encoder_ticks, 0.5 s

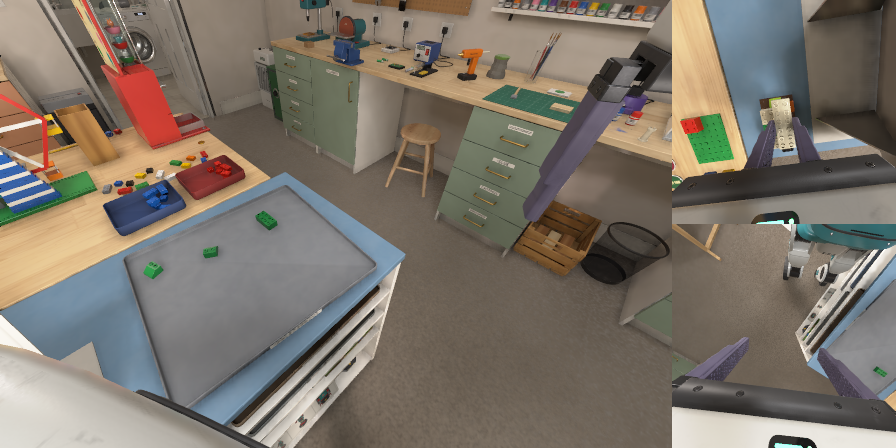R joints 109 36 -73 98 -69 115 -111, 410 -163 1188, 0 0 -100, 0 100 0, 128. L joints 72 128 -101 60 -67 75 -99, -47 779 943, 0 0 -100, -44 -90 0, 31. Torso joints 397. Base. Head 20 45. Camera 146 28 1368, 66 24 -71, 34 -94 0
3287,2455,1223,3158,1262,3358,785,128,2863,3508,904,2733,1289,2898,925,31,397,0,0,2048,2275,2561

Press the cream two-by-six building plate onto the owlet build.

3288,2454,1223,3158,1262,3359,785,128,2895,3486,865,2653,1297,2901,872,0,397,0,0,2048,2273,2560
